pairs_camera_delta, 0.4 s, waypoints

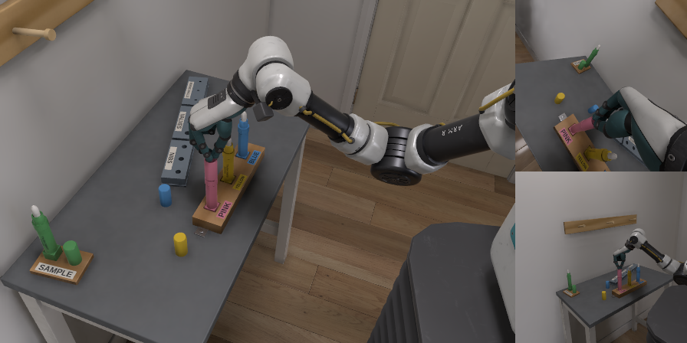R -91 -37 944, -5 70 71, -100 2 -9, 0, tips 15 40 125, 23 51 126, 6 51 125, -10 40 66, -22 39 59. Base. Camera 833, 5 -70 -71

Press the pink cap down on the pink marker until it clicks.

position x=+0 y=+4 z=+3 rotation rx=-0.3 ry=+0.0 rz=+0.0 thumb thumb_x=+0 thumb_y=+6 thumb_z=-2 index index_x=+0 index_y=-3 index_z=-2 middle middle_x=+0 middle_y=-3 middle_z=-2 ring ring_x=+0 ring_y=+0 ring_z=-5 little little_x=+1 little_y=+1 little_z=-3 | base forward=+0 left=+0 turn_left=+0.0
